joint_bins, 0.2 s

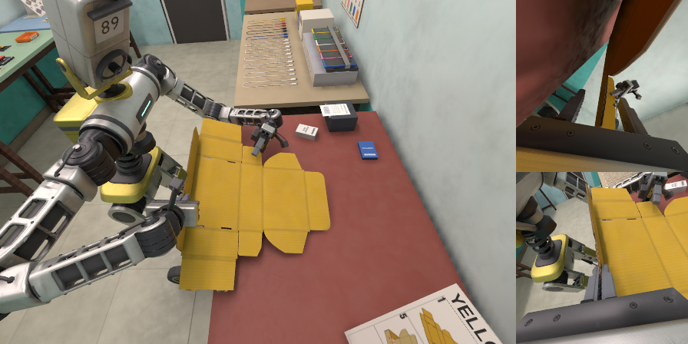R joints 88 102 -89 129 -37 74 -71, 250 -238 186, -11 80 -58, 99 5 -13, 3. L joints 34 13 -26 75 -69 91 31, 420 -9 100, -36 -93 -8, 29 -19 94, 60. Torso joints 381. Base. Camera 504 -599 731, -8 64 -77, 100 4 -7

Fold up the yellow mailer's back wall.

128 128 128 128 128 128 128 1 143 111 119 94 127 135 112 138 128 128 128 128
